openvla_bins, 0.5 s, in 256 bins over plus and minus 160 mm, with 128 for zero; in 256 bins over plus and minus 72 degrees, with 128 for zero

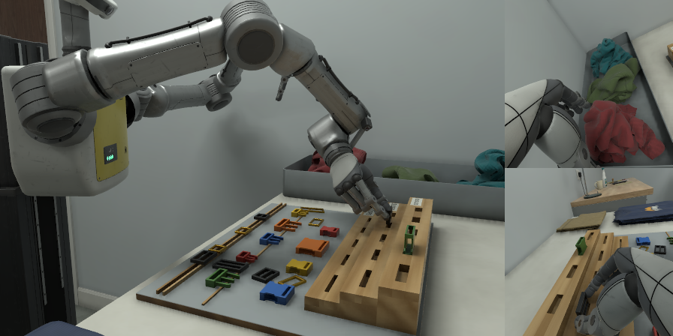R 265 85 841, 64 75 -17, -46 18 -87, 18, tips 14 25 134, 17 71 136, 7 48 72, -11 45 64. L 142 -219 1291, 0 98 19, -100 -1 3, 104, tips 9 10 133, 25 -112 135, 6 -113 135, -11 -113 131. Base. Camera 329, 0 -98 -19

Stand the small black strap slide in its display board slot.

129 129 127 128 128 128 8 127 128 128 128 128 128 128 128 128 128 128 128 128 128 128 128 128 128 255 128 128 128 128 128 128 128 128 128 128 128 128 128 128 128
